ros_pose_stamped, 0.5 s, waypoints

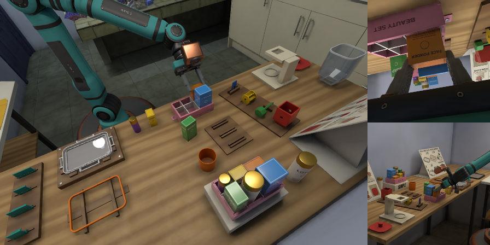R 473 398 889, 77 -1 -64, 2 100 0, 54. Camera 1004 114 1361, -61 24 -76, 46 88 -10
pose: {position: {x: 0.4728, y: 0.3982, z: 0.8891}, orientation: {x: 0.007, y: 0.904, z: -0.003, w: 0.427}}
gripper: {position: 0.0539}

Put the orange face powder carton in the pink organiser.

pose: {position: {x: 0.4802, y: 0.3982, z: 0.8680}, orientation: {x: 0.007, y: 0.930, z: -0.002, w: 0.368}}
gripper: {position: 0.0511}
